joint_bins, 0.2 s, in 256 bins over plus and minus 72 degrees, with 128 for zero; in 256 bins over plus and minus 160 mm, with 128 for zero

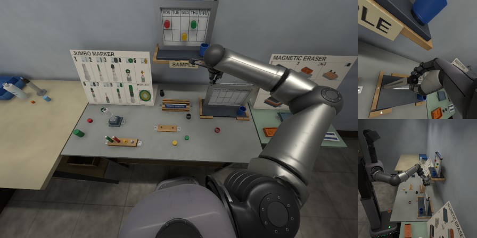R joints 108 59 78 104 -117 -93 92, 536 -271 1006, 0 1 -100, 64 -77 0, 17, tips 7 23 104, 21 52 105, 6 55 106, -9 34 50. Torso joints 755. Base. Head -12 59. Camera 118 -15 1412, 50 -10 -86, -20 -98 0

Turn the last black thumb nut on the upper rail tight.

128 126 127 126 129 125 133 7 130 133 125 127 126 126 128 125 127 128 129 127 128 128 128 128 128 128
